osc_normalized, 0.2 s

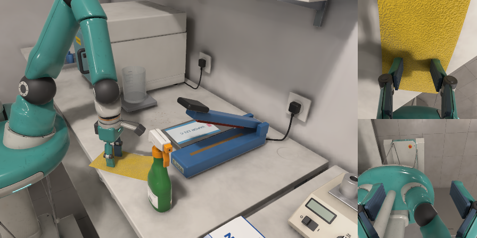R 345 -171 366, 0 0 -100, 0 -100 0, 96. L 310 338 16, 0 0 -100, 67 -74 -1, 45. Camera 1027 89 596, -71 49 -51, 56 83 2

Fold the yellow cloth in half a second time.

[0.000, 0.000, 0.000, 0.000, 0.000, 0.000, -1.00, -0.005, 0.016, 0.000, 0.001, -0.001, -0.230, 0.08]
